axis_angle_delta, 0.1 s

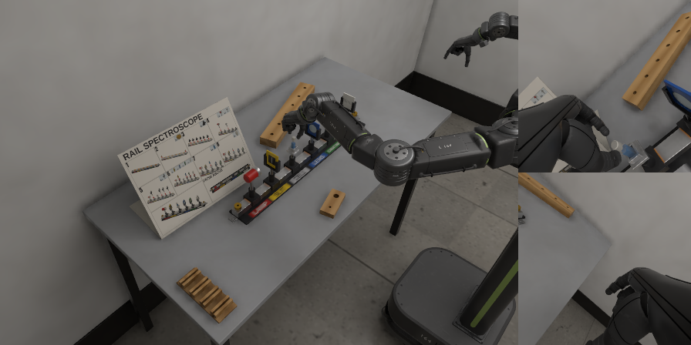R 442 -391 211, 0 1 -100, 100 0 0, 52, tips 13 -4 105, 12 83 105, 6 36 62, -8 34 55, -18 33 50. L 649 367 183, 0 0 -100, -100 0 0, 13, tips 13 -21 104, 12 -57 105, 6 -36 59, -8 -34 52, -18 -33 47. Base. Camera -27 1262 1113, 48 -52 -71, -73 -68 -1

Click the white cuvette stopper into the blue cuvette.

right position: 0.0 0.0 0.0; gripper: 5.2; thumb: 0.0 0.0 0.0; index: 0.0 0.0 0.0; middle: 0.0 0.0 0.0; ring: 0.0 0.0 0.0; little: 0.0 0.0 0.0
left position: 0.0 0.1 0.1; gripper: 1.3; thumb: 0.0 0.0 0.0; index: 0.0 0.0 0.0; middle: -0.1 0.0 0.2; ring: 0.0 0.0 0.2; little: 0.0 -0.1 0.0
base: 0.0 0.0 0.0
